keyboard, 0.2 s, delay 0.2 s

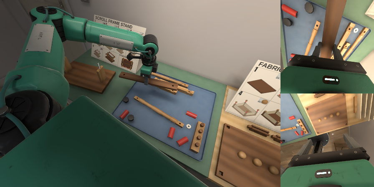R 499 263 61, 0 100 0, 80 0 -60, 110. L 39 515 483, 0 100 0, 31 0 95, 39. Base. Head 37 53. Camera 651, 0 80 60, 100 0 0

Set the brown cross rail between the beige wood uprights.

L> a39 r25 w11 x10
